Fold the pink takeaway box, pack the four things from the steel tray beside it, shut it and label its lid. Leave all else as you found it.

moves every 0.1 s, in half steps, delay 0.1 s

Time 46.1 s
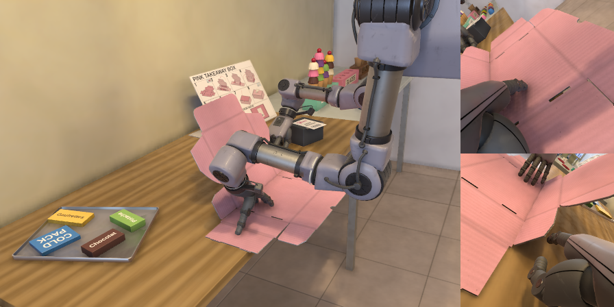C522 R537649610501600500435501424000t533578595i530640600m505540563r489537559l473536554e604587574 L504654502495600493450492414096t512528615i530360601m505347602r480358601l456380588e564599454

Lr500501500
hold
R504500499
hold
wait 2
R514504502500486500500
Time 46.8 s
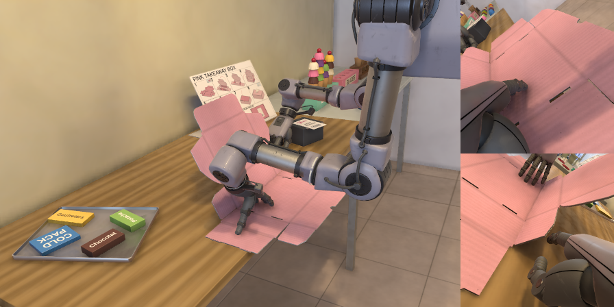C522 R537649611500600501435501424000t533578595i530640600m505540563r489537559l473536554e605587574 L504654502495600494450492414096t512529615i530360601m505348602r480359601l456380588e564599454

R529504504500478500500
R543494492500486500500
R551482471500502500500
R554478453500514500500
R547478445498518500500 Lt499496503m500505507r500499500
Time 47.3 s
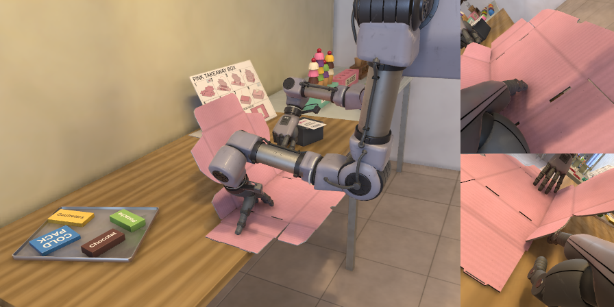C522 R545648609500600501441501419000t533578595i530640600m505540563r489537559l473536554e612589574 L504654502495600494450492414096t513529615i530360601m505348602r480359601l456380588e564599454

R538480439498522500500i500499501
R531484431498524500500i500498502 Li500500499
R521490429496528502500i500498502 Lt499497501m500512512
R511496428495528505500i500498502 Lt499496502m500509510
R499506430497528504500i500500501 Lt500495502m500508508
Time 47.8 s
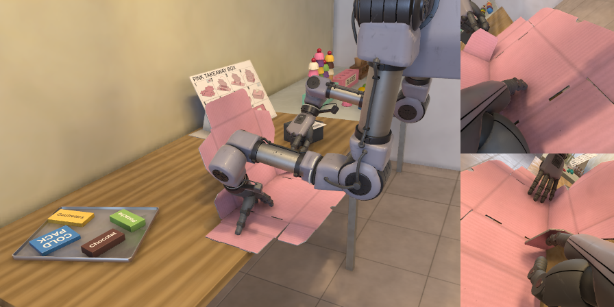C522 R554643593500600500426500433000t533578595i529637604m505540563r489537559l473536554e633595562 L504653501495600493450491414096t513527616i530360600m505346601r480358601l456380588e564599454

R487516431498526502500i500502499
R474528437498524500500i501505495
R465534448498522498500i501506493
R457542465496520497500
R457544479494516497500i501505494
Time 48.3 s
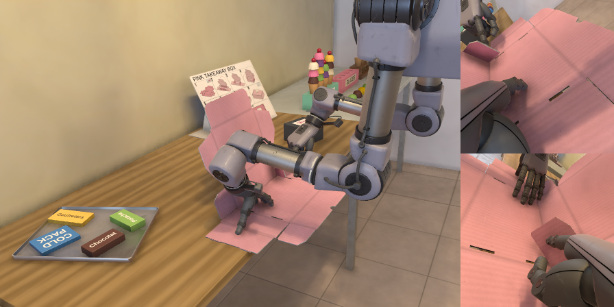C522 R548649576498600498412497453000t533578595i530640601m505540563r489537559l473536554e630600539 L504654502495600493450491414096t513526616i530360600m505346601r480358601l456380588e564599454

R471532492494510497500i501505494
Ri501505494
Ri501504494
R502500500i501504494
hold
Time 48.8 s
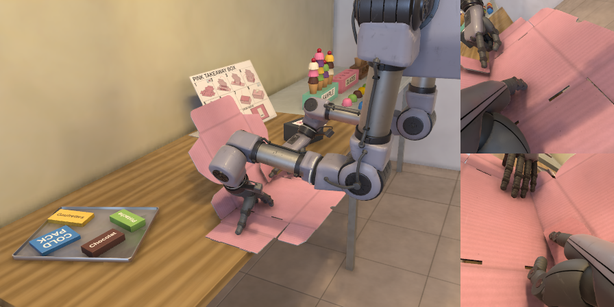C522 R543654574499600494409497459000t533578595i531645595m505540563r489537559l473536554e625600538 L504654502495600493450491414096t513526616i530360600m505346601r480358601l456380588e564599454

Ri501504494
hold
hold
Ri500502498
Ri500500499
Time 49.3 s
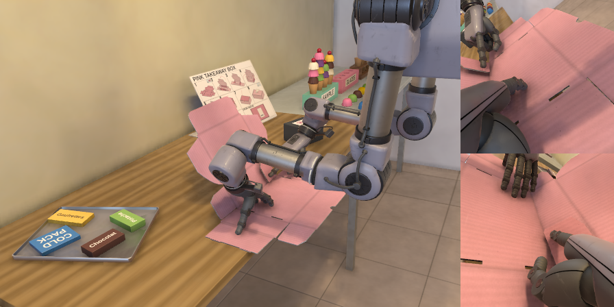C522 R543654574499600494409497459001t533578595i531647592m505540563r489537559l473536554e625600538 L504654502495600493450491414096t513526616i530360600m505346601r480358601l456380588e564599454

Ri500497503
Ri499490511
Ri499490511
Ri499493508
Ri499495506
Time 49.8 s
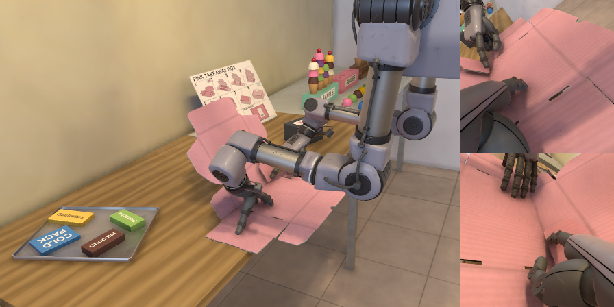C522 R543654574499600494409497459000t533578595i530639601m505540563r489537559l473536554e625600538 L504654502495600493450491414096t513526616i530360600m505346601r480358601l456380588e564599454

Ri499495505
Ri500497504
Ri500502498
Ri501507493
Ri501505494
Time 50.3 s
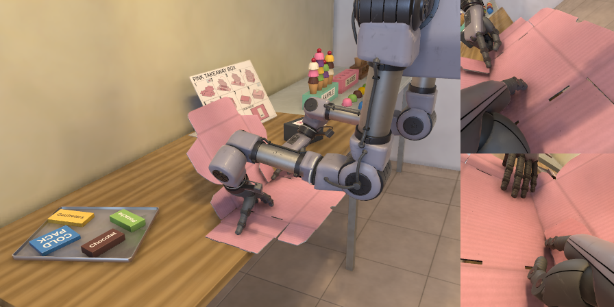C522 R543654574499600494409497459000t533578595i529636606m505540563r489537559l473536554e625600538 L504654502495600493450491414096t513526616i530360600m505346601r480358601l456380588e564599454

R506498501502498500500
R531484508506490503500i501505494
R559470521509482505500
R566468542506474503500
R552474560502472500500i501505494
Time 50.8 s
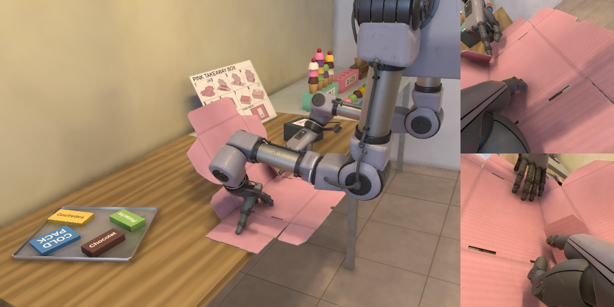C522 R551650577497600498413497450000t533578595i530640601m505540563r489537559l473536554e632599540 L504654502495600493450491414096t513526616i530360600m505346601r480358601l456380588e564599454

R539478566502476498500i501504495
R539482555501486496500i500502497
R556486525503506494500i500501499
R578490496503524494500
R591496472501532494500
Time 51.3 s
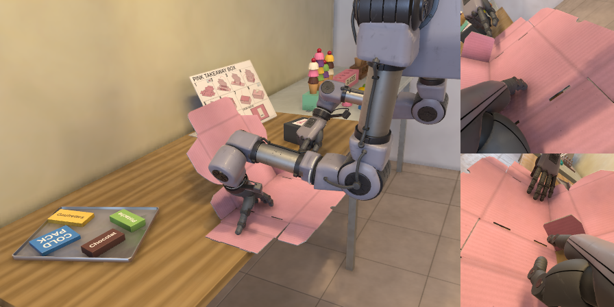C522 R562645589501600501418501443000t533578595i530642600m505540563r489537559l473536554e643595558 L504654502495600493450491414096t514526616i530360600m505346601r480358601l456380588e564599454

R590496466498532498500i500499500
R585496459492528503500i500499501
R586496450489522506500i500498502
R582498445487518506500
R575502440487518508500
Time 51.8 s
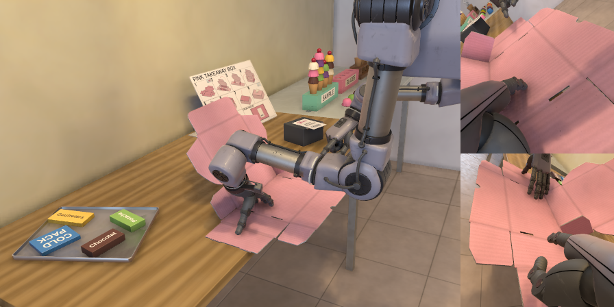C522 R585643578500600496407498464000t533578595i530641600m505540563r489537559l473536554e675581557 L504654502495600493450491414096t513526616i530360600m505346601r480358601l456380588e564599454

R558512432487516510500
R538522422487514510500
R519528415487512510500
R510532410485510512500
R508536406485510512500
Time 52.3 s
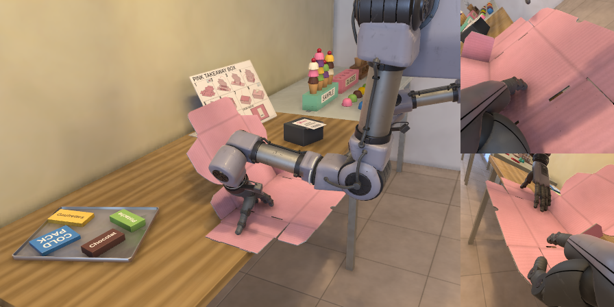C522 R595648559490598485403487478000t533578595i530640600m505540563r489537559l473536554e690571544 L504654502495600493450491414096t513526616i530360600m505346601r480358601l456380588e564599454

R508536408487510512500
R508534408487510512500
R508534408487510510500
R506534408485510510500
R507534412487510512500
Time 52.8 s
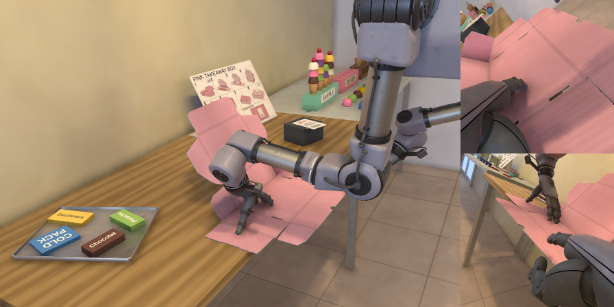C522 R597657535479595475404475489000t533578595i530640600m505540563r489537559l473536554e687572517 L504654502495600493450491414096t513526616i530360600m505346601r480358601l456380588e564599454

R507522445491506507500
R503508479496502502500
hold
hold
hold
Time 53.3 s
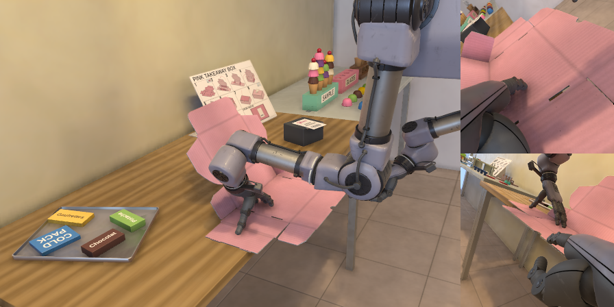C522 R597660525473592472405470494000t533578595i530640600m505540563r489537559l473536554e684572508 L504654502495600493450491414096t513526616i530360600m505346601r480358601l456380588e564599454

hold
R504498499
hold
R504500499
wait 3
R495526493
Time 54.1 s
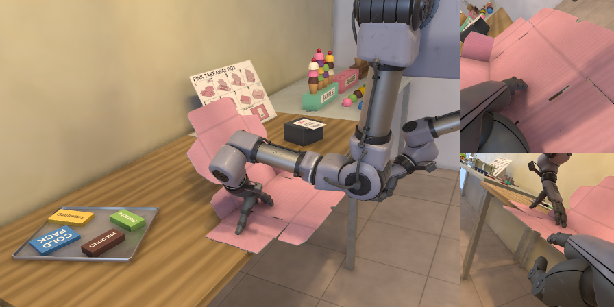C522 R597660525473592471405470494000t533578595i530640600m505540563r489537559l473536554e684571508 L504654502495600493450491414096t513526616i530360600m505346601r480358601l456380588e564599454

R488552485
R478558487
R475544495
R465520511
R459496524
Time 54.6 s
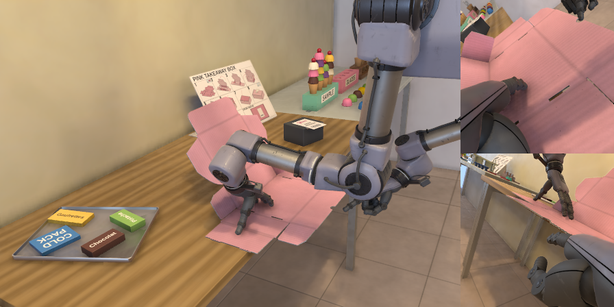C522 R592671523473592471405470494000t533578595i530640600m505540563r489537559l473536554e677578507 L504654502495600493450491414096t513526616i530360600m505346601r480358601l456380588e564599454

R465470525
R476456517
R481446512
R478442515i500503496
R470442520i501506493
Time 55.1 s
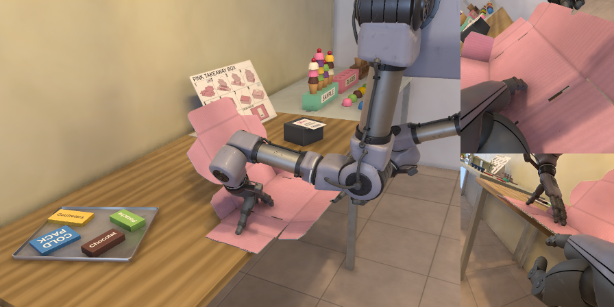C522 R585662527474592472405471493000t533578595i530637604m505540563r489537559l473536554e673580506 L504654502495600493451491414096t512526616i530360600m505346601r480358601l456380588e564599454

R465448523i501508491
R457456528i501510489
R454468532500500500500i501510488
R446476537502498500500i501510487
R445484541504496498500i501510487
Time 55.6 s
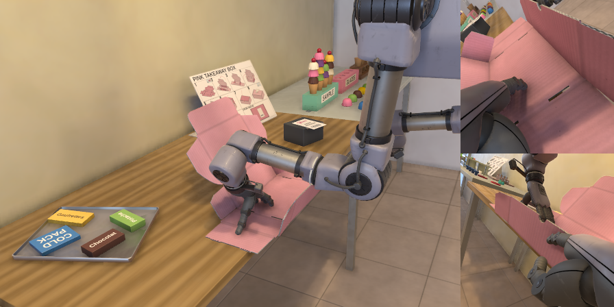C522 R576652534475593472404472492000t533578595i530641600m505540563r489537559l473536554e669582505 L504654502495600493451491414096t513526616i530360600m505346601r480358601l456380588e564599454

R449494545509492493500i501507491
R454500548515486488500i500500501
R458506548519478488500i499494508
R463510545519476488500i499489513
R480510529513484490500i499489512
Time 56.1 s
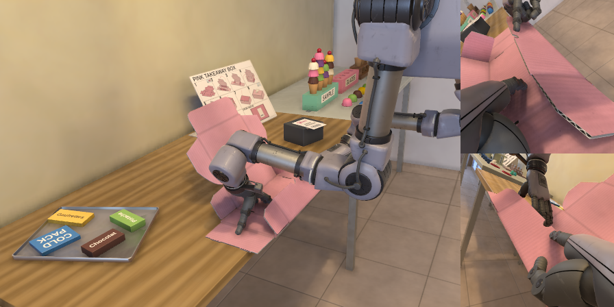C522 R564651545484597480405480476000t533578595i530645595m505540563r489537559l473536554e656591512 L504654502495600493450491414096t513526616i530360600m505346601r480358601l456380588e564599454

R494506513i499488512
Ri499489511l500502503
Ri499489511l500503504
Ri499489511
hold
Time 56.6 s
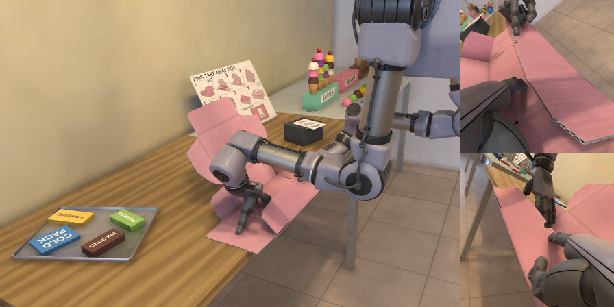C522 R563651547486598483406481471000t533578595i530643598m505540563r489537559l473536554e652593514 L504654501495600493451491413096t512526616i530360600m505346601r480358600l456380588e564599454

Rl500502504
Ri499491509
Ri499492508l500501504
R495510507i499493507l500500503
R496508502497500492500l500500502
R510504487488510498500i499492508l500500501
R528500466480520505500i499491509l500500499
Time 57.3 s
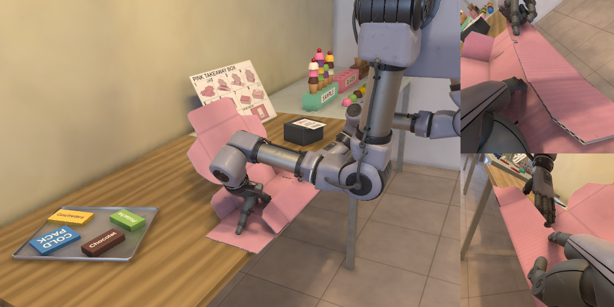C522 R563651547485598484406481472000t533578595i530643598m505540563r489537559l473536556e652593514 L504654502495600493451491413096t512526616i530360600m505346601r480358600l456380588e564599454

R550500451477524507500i499490509l500500498
R561500444479522509500
R565508445485516508500i500497502
R571516457494508503500i501506495
R568506497507500489500i501508493
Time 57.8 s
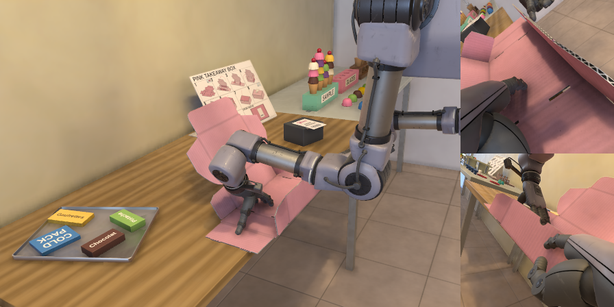C522 R574651535474593472405471491000t533578595i529632607m505540563r489537559l473536554e667584507 L504654502495600493450491414096t513526616i530360600m505346601r480358600l456380588e564599454

R563492538516492480500
R561482563521490473500
R562482573523490473500
R556482575523492475500
R553484580523494477500
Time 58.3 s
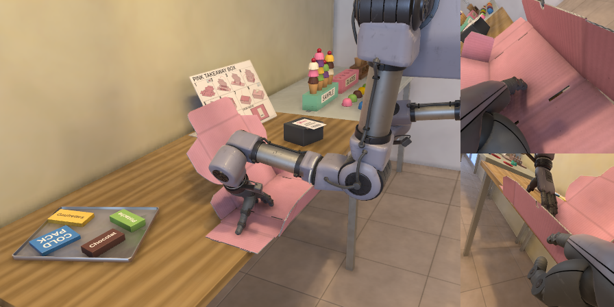C522 R590649544490598483402488484000t533578595i530640601m505540563r489537559l473536554e680578514 L504654502495600493450491414096t513526616i530360600m505346601r480358600l456380588e564599454

R549486580523496479500
R546488577522496481500
R531492552515498488500
hold
hold
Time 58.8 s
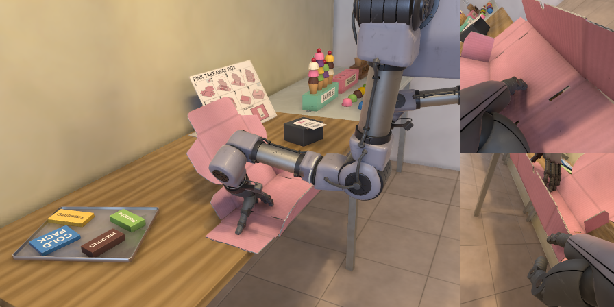C522 R602646564507600501402507480000t533578595i530640601m505540563r489537559l473536554e690572534 L504654502495600493450491414096t513527616i530360600m505346601r480358601l456380588e564599454

hold
R502500500
hold
R493502511500498500500
R478504531500496500500
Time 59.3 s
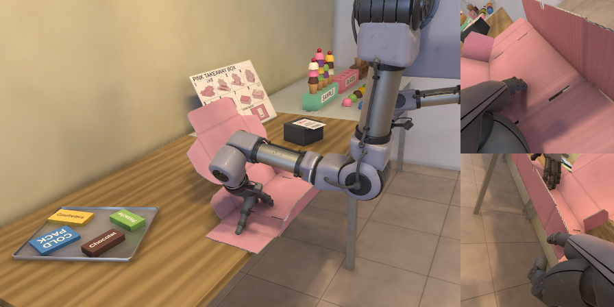C522 R602646564507600502402507480000t533578595i530640601m505540563r489537559l473536554e690572534 L504654502495600493450491414096t513526616i530360600m505346601r480358601l456380588e564599454

R460500546500494502500
R447492545498492502500
R440486534499486504500
R433486527499478504500
R429488515499472504500i500501498
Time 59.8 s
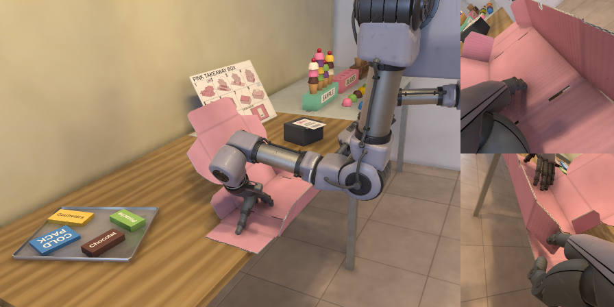C522 R590645574505600502404505471000t533578595i530639602m505540563r489537559l473536554e682579544 L504654502495600493450491414096t513526616i530360600m505346601r480358601l456380588e564599454

R428492505499468504500i500502497
R433500495497466504500i500503496
R438506488497464506500i501504496
R445512483497462506500i500501500
R453518478495462505500i500497504
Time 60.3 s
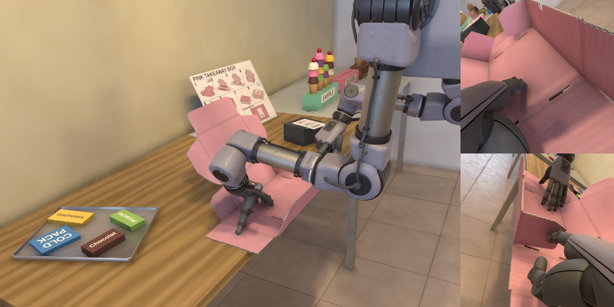C522 R572644574500600501417500444000t533578595i530641599m505540563r489537559l473536554e660592546 L504654502495600493450491414096t513526616i530360600m505346601r480358601l456380588e564599454

R460524475494462503500
R466528470496462501500i499496504
R478532467498464496500i500499501
R489538461495462493500i500502498
R500532468495470493500i501505495
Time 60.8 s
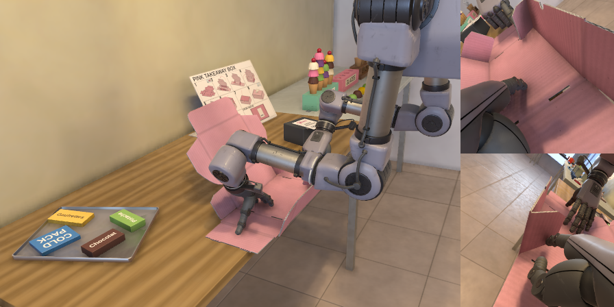C522 R563651566500600496441497419000t533578595i530638603m505540563r489537559l473536554e639598541 L504654502495600493450491414096t513526616i530360600m505346601r480358601l456380588e564599454

R504516483i501506493
R503504496500496498500i501505493
Ri501504494
hold
hold
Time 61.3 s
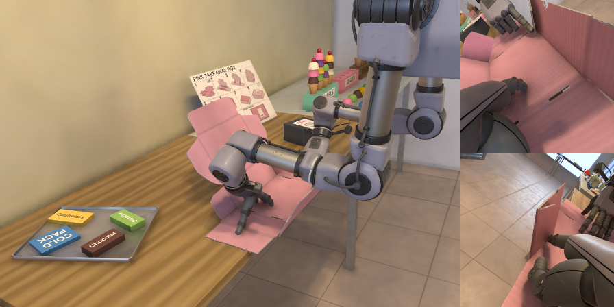C522 R563654563503600495449497414000t533578595i530642599m505540563r489537559l473536554e633599538 L504654502495600493450491414096t513526616i530360600m505346601r480358601l456380588e564599454

Ri501505494
hold
Ri501504494
Ri501504494
hold
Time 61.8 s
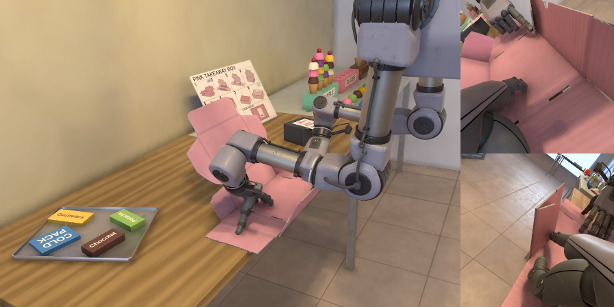C522 R563654563503600495449497414000t533578595i531645595m505540563r489537559l473536554e633599538 L504654502495600493450491414096t513526616i530360600m505346601r480358601l456380588e564599454

Ri501504494
hold
Ri500502497
Ri500500499
Ri500498502
Ri500498503
hold
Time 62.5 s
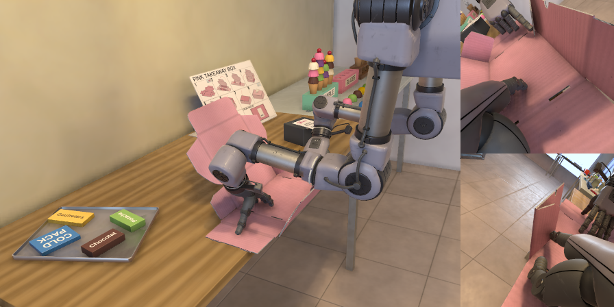C522 R563654563503600494449497414000t533578595i530645595m505540563r489537559l473536554e633599538 L504654502495600493450491414096t513526616i530360600m505346601r480358601l456380588e564599454

hold
R502494518504514503500t491462525i494445529m500505536r501503535l501498526
R502484534507528507500t488436530i491415526m500538561r497543562l497520550
R513482541507536505500t486442523i492421514m500542553l492543552
R525490541506538501500t487446509i495451502m500539524r496546526l490549529
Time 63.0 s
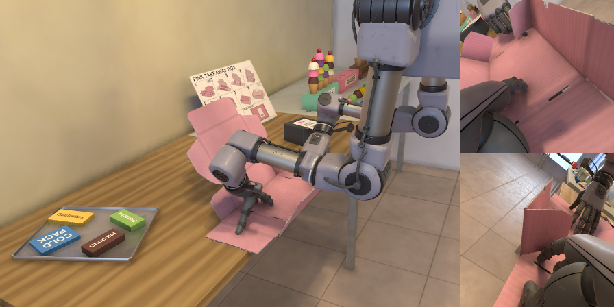C522 R562650566498600496439496421019t526543619i525598624m505556614r488554611l473541594e637599540 L504654501495600493450491414096t513526616i530360600m505346601r480358600l456380588e564599454

R539500539506538497500t487450500i498479499m500525505r498523505l492539504 Lt499501500i500500501m500507508r500501501
R542498529505538495500t488447495i502523505m500520502r499516500l495523495 Lt499502499i500503504m500510510r500502501
R551492524505536495500t492456490i503533504m500518501r499514500l497515495 Lt499502499i499505506m500512512r500502502
R547482520503536496500t500488497i503532501m500514500r499512500l498510495 Lt499502499i499504504m500513513r500502502
R508482517502526498500t504506503i502521498m500510500r499512500l498509496 Li500502503m500513513r500501501
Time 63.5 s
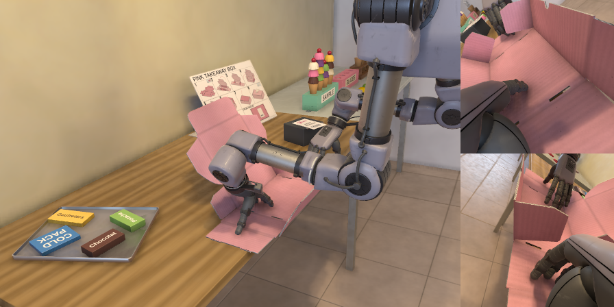C522 R572648575501600500417501445096t510479619i524589627m505599625r485596622l462594607e654595545 L504654502495600494450492414096t513528615i530361602m505347602r480359601l456380588e564599454

R458486516502514498500t504508504i501512497r499508500l499506497 Li500500501m500514512
R419488516t503508503
R415490515
R443492509l500501499
R478498501
